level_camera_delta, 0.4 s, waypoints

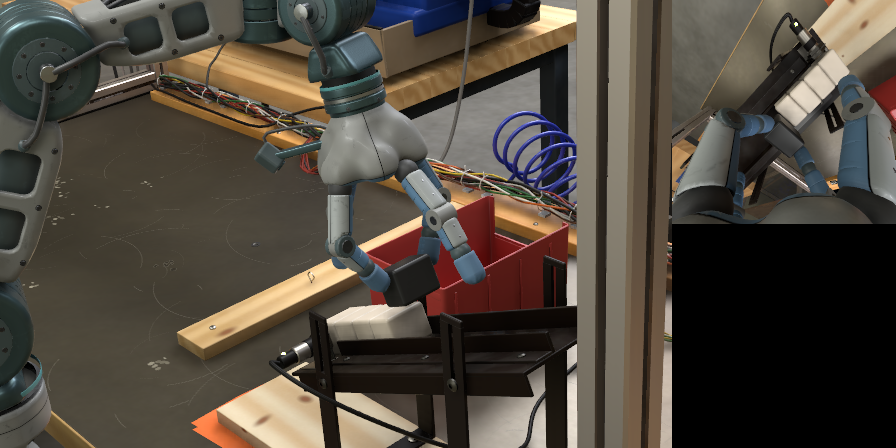R 16 512 973, 19 97 -18, 76 -3 65, 44, tips 0 -31 157, 99 0 155, 0 32 157, -99 0 155. Camera 793, -4 43 90, 100 9 0

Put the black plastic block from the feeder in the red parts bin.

R515481580510517483486t500513495i499500500m500476490r501500500
